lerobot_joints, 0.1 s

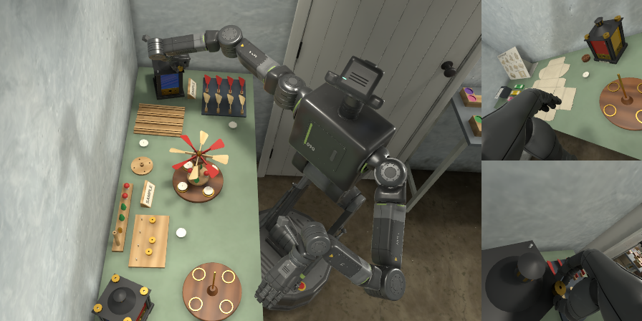R joints 93 96 -111 56 71 -107 137, 75 -780 176, -12 0 -99, -99 -3 12, 20, tips 10 30 123, 24 64 125, 6 66 124, -10 41 57, -22 41 51. L joints 55 40 -37 116 44 -102 46, 485 202 285, 0 0 -100, -100 0 0, 96, tips 15 12 123, 21 -106 124, 4 -106 125, -13 -107 122, -28 -104 102. Torso joints 364. Base. Camera 939 374 1521, -45 -37 -81, -74 67 10
{"right_j1.pos": 92.8, "right_j2.pos": 96.3, "right_j3.pos": -111.1, "right_j4.pos": 56.3, "right_j5.pos": 70.6, "right_j6.pos": -106.9, "right_j7.pos": 136.6, "right_grip.pos": 21, "right_thumb_x.pos": 10.1, "right_thumb_y.pos": 30.1, "right_thumb_z.pos": 123.1, "right_index_x.pos": 24.1, "right_index_y.pos": 64.0, "right_index_z.pos": 124.8, "right_middle_x.pos": 6.4, "right_middle_y.pos": 65.6, "right_middle_z.pos": 124.3, "right_ring_x.pos": -9.6, "right_ring_y.pos": 40.7, "right_ring_z.pos": 56.7, "right_little_x.pos": -22.0, "right_little_y.pos": 40.9, "right_little_z.pos": 51.2, "left_j1.pos": 55.5, "left_j2.pos": 39.8, "left_j3.pos": -37.4, "left_j4.pos": 115.7, "left_j5.pos": 43.5, "left_j6.pos": -101.9, "left_j7.pos": 45.6, "left_grip.pos": 100, "left_thumb_x.pos": 15.1, "left_thumb_y.pos": 12.0, "left_thumb_z.pos": 123.1, "left_index_x.pos": 21.1, "left_index_y.pos": -105.7, "left_index_z.pos": 124.2, "left_middle_x.pos": 4.0, "left_middle_y.pos": -106.2, "left_middle_z.pos": 125.3, "left_ring_x.pos": -12.5, "left_ring_y.pos": -106.9, "left_ring_z.pos": 121.5, "left_little_x.pos": -28.1, "left_little_y.pos": -104.4, "left_little_z.pos": 102.2, "t1.pos": 364.0, "forward.pos": 0.0, "left.pos": 0.0, "turn_left.pos": 0.0}

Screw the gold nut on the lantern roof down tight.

{"right_j1.pos": 90.6, "right_j2.pos": 105.7, "right_j3.pos": -106.2, "right_j4.pos": 75.4, "right_j5.pos": 58.4, "right_j6.pos": -100.4, "right_j7.pos": 125.7, "right_grip.pos": 24, "right_thumb_x.pos": 10.4, "right_thumb_y.pos": 27.5, "right_thumb_z.pos": 123.1, "right_index_x.pos": 24.0, "right_index_y.pos": 65.3, "right_index_z.pos": 124.6, "right_middle_x.pos": 6.4, "right_middle_y.pos": 66.0, "right_middle_z.pos": 123.8, "right_ring_x.pos": -9.8, "right_ring_y.pos": 41.5, "right_ring_z.pos": 56.6, "right_little_x.pos": -21.2, "right_little_y.pos": 41.0, "right_little_z.pos": 51.8, "left_j1.pos": 55.7, "left_j2.pos": 39.8, "left_j3.pos": -37.3, "left_j4.pos": 115.6, "left_j5.pos": 43.7, "left_j6.pos": -102.1, "left_j7.pos": 45.5, "left_grip.pos": 100, "left_thumb_x.pos": 15.1, "left_thumb_y.pos": 12.0, "left_thumb_z.pos": 123.1, "left_index_x.pos": 21.1, "left_index_y.pos": -105.7, "left_index_z.pos": 124.2, "left_middle_x.pos": 4.0, "left_middle_y.pos": -106.2, "left_middle_z.pos": 125.3, "left_ring_x.pos": -12.5, "left_ring_y.pos": -106.9, "left_ring_z.pos": 121.5, "left_little_x.pos": -28.1, "left_little_y.pos": -104.4, "left_little_z.pos": 102.2, "t1.pos": 363.3, "forward.pos": 0.2, "left.pos": 0.1, "turn_left.pos": 0.0}
